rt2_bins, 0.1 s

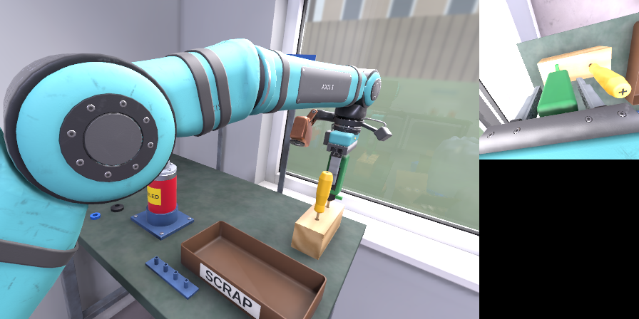R 943 201 945, 0 0 -100, -91 -42 0, 64. Camera 415 -178 1168, 49 81 -32, 87 -49 9

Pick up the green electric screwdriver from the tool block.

0 128 128 128 128 128 128 107
